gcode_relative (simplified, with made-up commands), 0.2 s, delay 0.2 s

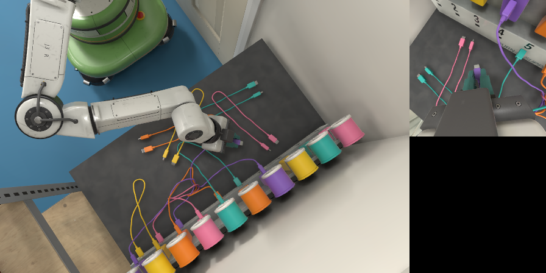R 855 76 75, 42 37 -83, 67 -74 0, 15. Base. Camera 876 -49 1124, -8 6 -100, 58 81 0

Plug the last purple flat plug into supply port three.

G91 G1 X15.5 Y16.6 Z4.4 A0.0 B0.1 C-8.4 S0.0
